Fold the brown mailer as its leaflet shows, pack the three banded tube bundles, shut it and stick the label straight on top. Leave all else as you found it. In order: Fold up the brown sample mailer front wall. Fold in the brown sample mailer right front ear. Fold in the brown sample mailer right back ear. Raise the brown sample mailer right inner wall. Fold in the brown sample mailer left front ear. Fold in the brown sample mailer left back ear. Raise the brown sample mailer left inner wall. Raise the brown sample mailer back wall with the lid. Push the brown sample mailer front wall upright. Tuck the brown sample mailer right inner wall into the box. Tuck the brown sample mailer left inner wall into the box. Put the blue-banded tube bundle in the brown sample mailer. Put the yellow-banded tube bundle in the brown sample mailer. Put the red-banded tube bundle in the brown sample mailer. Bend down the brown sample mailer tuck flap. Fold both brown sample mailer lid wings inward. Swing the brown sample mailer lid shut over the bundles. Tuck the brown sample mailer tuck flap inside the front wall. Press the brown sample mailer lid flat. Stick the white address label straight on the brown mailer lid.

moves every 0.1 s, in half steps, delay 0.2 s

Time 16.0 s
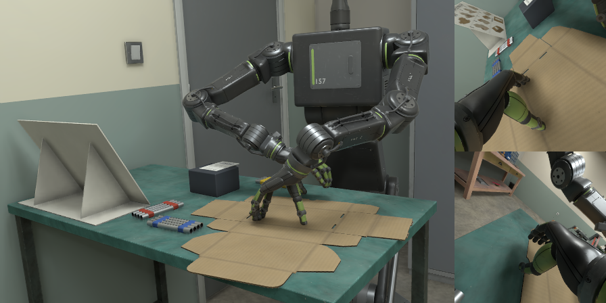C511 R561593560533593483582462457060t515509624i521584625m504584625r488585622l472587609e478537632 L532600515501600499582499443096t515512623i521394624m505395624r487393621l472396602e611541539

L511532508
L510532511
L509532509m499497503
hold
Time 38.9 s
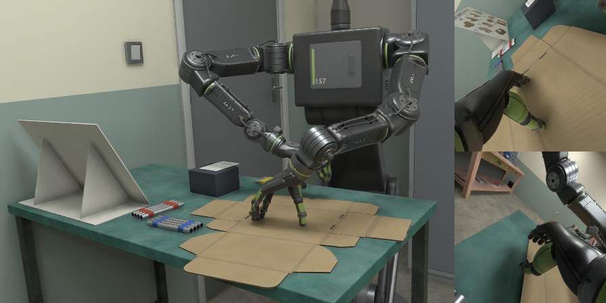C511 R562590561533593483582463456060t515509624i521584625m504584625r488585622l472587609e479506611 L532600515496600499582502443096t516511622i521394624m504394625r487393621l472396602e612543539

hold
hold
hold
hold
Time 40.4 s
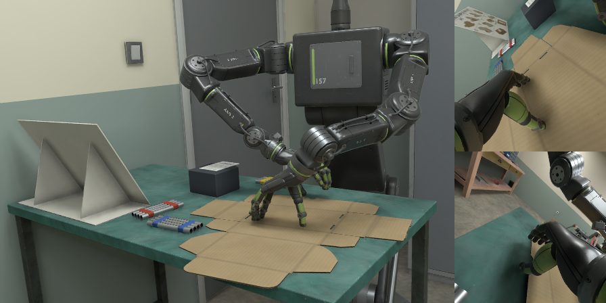C511 R561595561533593482582463456060t515509624i521584625m504584625r488585622l472587609e479510610 L532600515496600499582502443096t516511622i521394624m504393625r487393621l472396602e612543539

R498500501
hold
hold
hold
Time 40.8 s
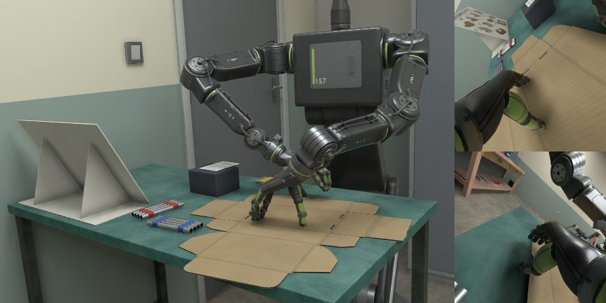C511 R561595561533593483582463456059t515510624i521584625m504584625r488585622l472587609e480510610 L532600515496600499582503443096t516511622i521394624m504394625r487393621l472396602e612543539

R500500500 Lm502503504
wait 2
Lm502503503
R497500499
R495498496 Lm502503502
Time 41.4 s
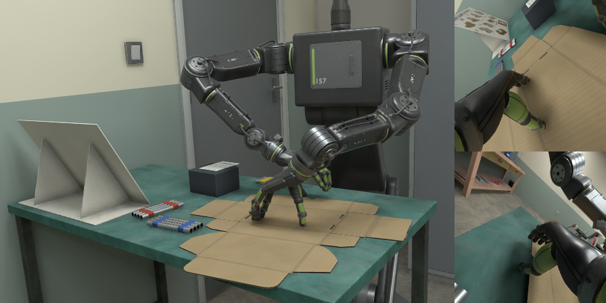C511 R562595561533593483582463456060t515509624i521584625m504584625r488585622l472587609e480510610 L532600515496600499582503443096t516511623i521394624m504394626r487393621l472396602e612543539

R494498492
R494500489
R493500490 Lm501503502
R493498490
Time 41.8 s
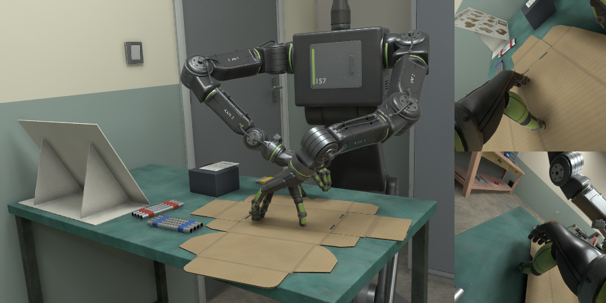C511 R561595560533593483582463456060t515509624i521584625m504584625r488585622l472587609e480509609 L532600515496600499582503443096t516511623i521394624m504394626r487393621l472396602e612543539

R494498489
R494500489 Lm502503502
R493500490
R492500489
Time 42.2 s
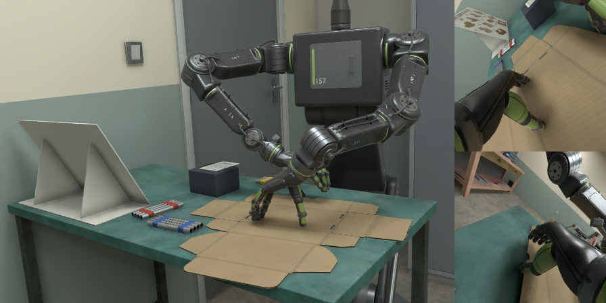C511 R560595557533593483582463456060t515509624i521584625m504584625r488585622l472587609e481508608 L532600515496600499582503443096t516511623i521394624m504394625r487393621l472396602e612543539

R491500487
R499500498500500500500t496500500
Rt493500500
R498500501t493500500
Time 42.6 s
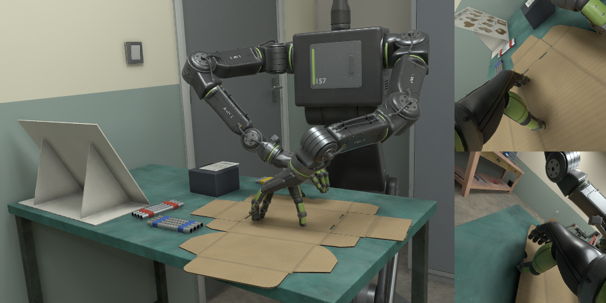C511 R559595556533593483582463456060t521510624i521584625m504584625r488585622l472587609e482507606 L532600515496600499582502443096t516511623i521394624m504393625r487393621l472396602e612543539

Rt493500500
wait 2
Rt493500499
hold
R495502496498500501500t492500499
R491502487496500502500
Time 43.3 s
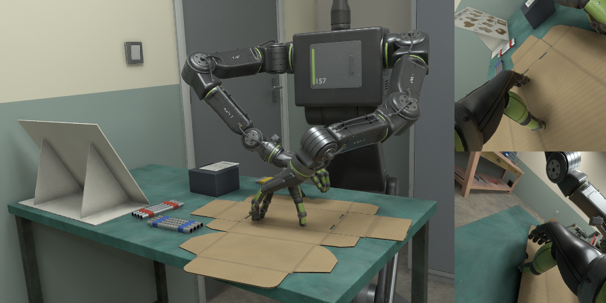C511 R560595557533593483582463456060t517510625i521584625m504584625r488585622l472587609e481507607 L532600515496600499582502443096t516511622i521394624m504394625r487393621l472396602e612543539

R486502478493500504500
R488500481488500506500t490499499
R492498489484498508500t486499499
R495496494480498510500t483500499 L511544508m503503503
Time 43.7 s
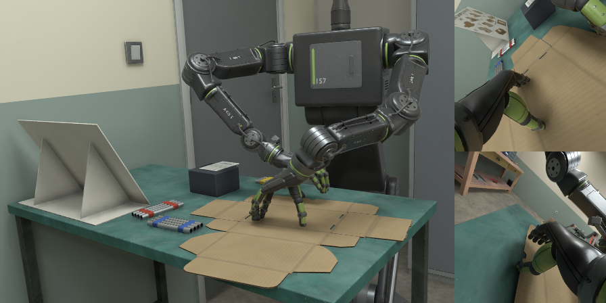C511 R559595555532593481582463456060t523509624i521584625m504584625r488585622l472587609e481508607 L532600515496600499582502443096t515511622i521394624m503393625r487393621l472396602e612543539

R495494494475498513500t481500499
R495490496472498515500t480500499
R497484495466496518500t478500499
R496478493463496519500t477500498
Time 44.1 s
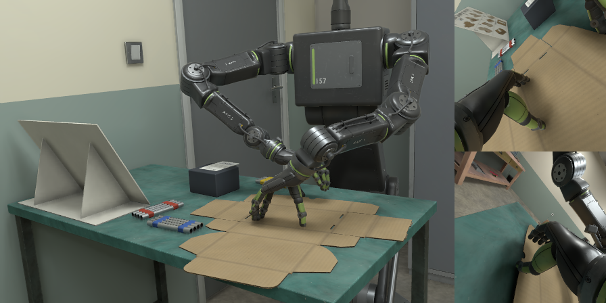C511 R559594556525591468584463461060t523509624i521584625m504584625r488585622l472587609e477515615 L532600515496600499582502443096t515511622i521394624m503394625r487393621l472396602e612543539

R494474488463498519500t476501498 Lm504503503
R486468478468498517500t475501497
R481464467477498512500t475500497
R474466455t477499496 L511546508
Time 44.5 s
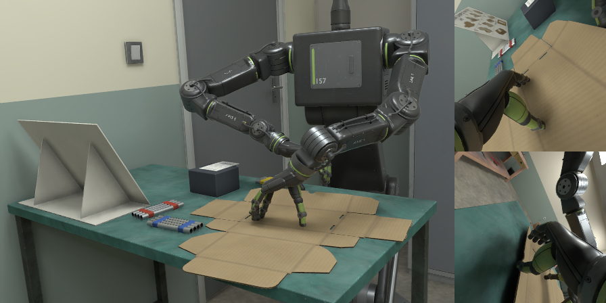C511 R559589556514584448589466469059t520510625i521584625m504584625r488585622l472587609e475529630 L532600515496600499582502443096t515511622i521394624m503394625r487393621l472396602e612543539

R471474448t484497497
R469482440507496496500t490496498
R465486433516498492500t497496500 Lm504502503
R461498430525500487500t501497500
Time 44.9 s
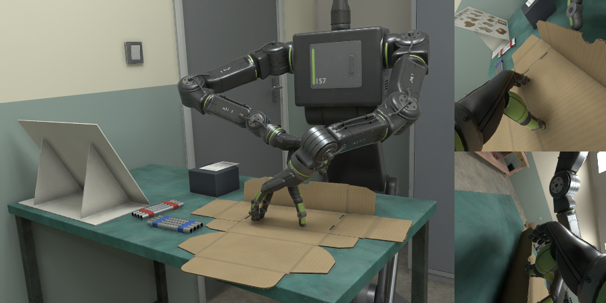C511 R555582548512581443590467471058t500511622i521584625m504584625r488585622l472587609e474525629 L532600515496600499582503443096t516511623i521394624m504394625r487393621l472396602e612542539

R460512435528500485500t504497501
R462522445526502489500t506498501
R473526462519500493500t504498501e541476445 Lm503502502
R485518481511500494500t505497501e520502474
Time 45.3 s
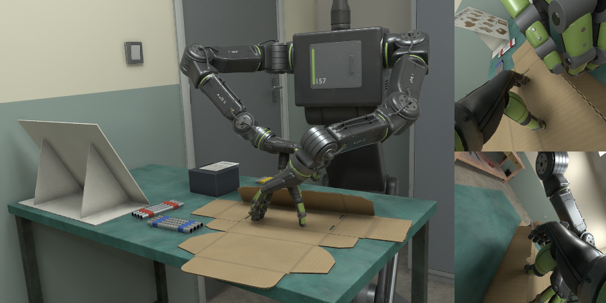C511 R548582535521589459587464466059t504510623i521584625m504584625r488585622l472587609e480501608 L532600514496600499582503443096t516511623i521394624m505394625r487393621l472396602e612542539

R493510495t507497501
Rt508496501 L513544511
Rt507495500 Lm503502503
Rt508495500
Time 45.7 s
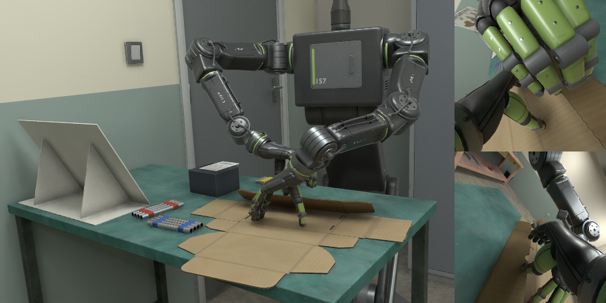C511 R546584532523591465585463463058t509511624i521584625m504584625r488585622l472587609e486497600 L532600515496600499582502443096t516511623i521394624m504394625r487393621l472396602e612542539

Rt508494500
Rt506494500 Lm502502503
hold
hold
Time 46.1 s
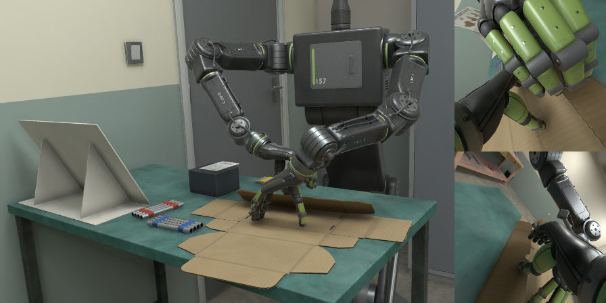C511 R546585532523591465586464463059t517510624i521584625m504584625r488585622l472587609e486497600 L532600515496600499582503443096t516511623i521394624m504394625r487393621l472396602e612543539

Rt499496501
Rt498496501 Lm503502502
Rt497496500
Rt497496500
Rt496496500
hold
Rt495497499
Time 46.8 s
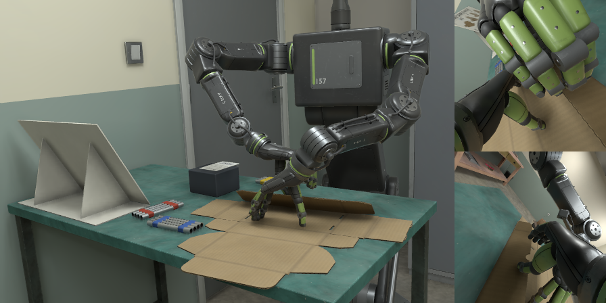C511 R546585532524591465585463463060t518509625i521584625m504584625r488585622l472587609e486497600 L532600515496600499582502443096t516511623i521394624m504393625r487393621l472396602e612543539

Rt495497499
Rt494497499
hold
Rt494497500
Rt494497500
Rt493497500
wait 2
Rt493497499
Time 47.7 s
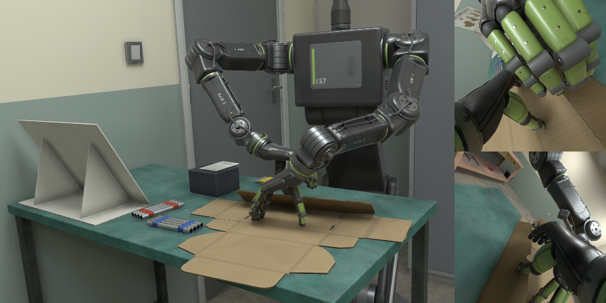C511 R546585532524591465585463463060t517509625i521584625m504584625r488585622l472587609e486497600 L532600515496600499582502443096t516511623i521394624m504393625r487393621l472396602e612543539

R497502499
R504492512t492498499
R515478528502500499500e480496526
R525470548504498498500
R531468560504498498500t498498500
R530460557501500497500t500499500
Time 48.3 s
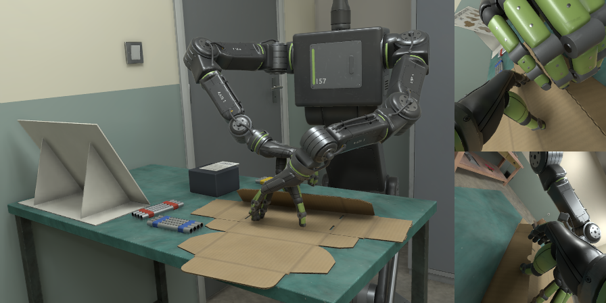C511 R548583535524591466585464462061t511508624i521584625m504584625r488585622l472587609e484497603 L532600515496600499582502443096t516511623i521394624m504393625r487393621l472396602e612542539

R523450544500504496500t503500500
R514474531498512492500t505502501
R507508521494524489500
R499524516494530489500t503502500
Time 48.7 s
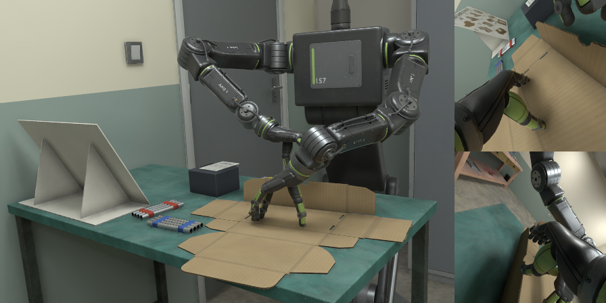C511 R554574547525591466584462461062t510507624i521584625m504584625r488585622l472587609e478495613 L532600515496600499582502443096t516511623i521394624m504394625r487393621l472396602e612542539

R491524514494530489500 Lm503502503
R489522513493530490500e506616589
R486520512493530490500e518600583
R473516514494532489500
